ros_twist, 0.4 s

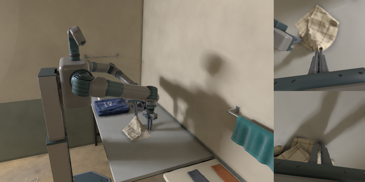R 623 24 14, 0 0 -100, 45 -89 0, 9. L 545 156 103, 0 -28 -96, -90 42 -12, 2. Base. Camera 12 -1212 900, 34 87 -36, 93 -36 2

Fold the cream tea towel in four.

right_twist: {linear: {x: -0.008, y: 0.009, z: 0.012}, angular: {x: 0.00, y: 0.01, z: 0.00}}
right_gripper: {position: 0.044}
left_twist: {linear: {x: 0.000, y: 0.000, z: 0.000}, angular: {x: 0.00, y: 0.00, z: 0.00}}
left_gripper: {position: 0.000}
cmd_vel: {linear: {x: 0.000, y: 0.000}, angular: {z: 0.000}}
